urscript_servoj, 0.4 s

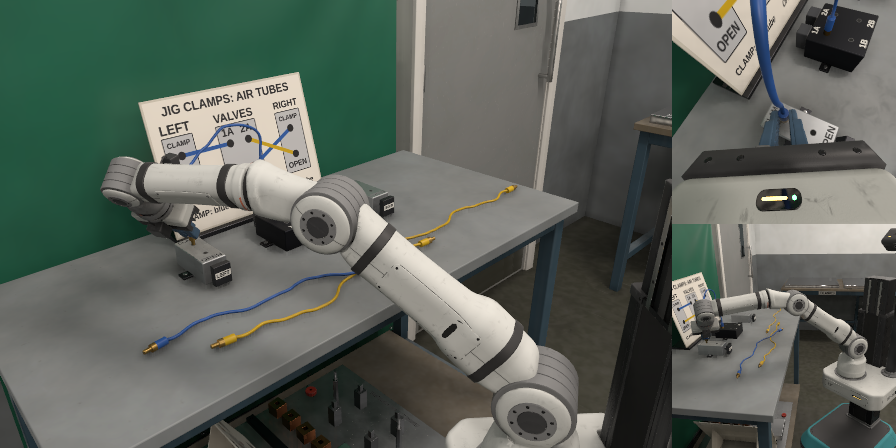R joints 23 46 48 -42 85 92, 640 -409 84, -24 -63 -74, -93 36 0, 13. Torso joints 283. Base. Camera 348 659 598, -1 -90 -43, -100 2 -3
servoj([0.4018, 0.8102, 0.8413, -0.7392, 1.4829, 1.6010])
rq_move(224)
set_torso([0.283])
set_base([0.000, 0.000, 0.0000])

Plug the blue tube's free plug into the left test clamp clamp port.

servoj([0.4012, 0.8102, 0.8574, -0.7393, 1.4715, 1.6114])
rq_move(254)
set_base([0.000, 0.000, -0.0001])
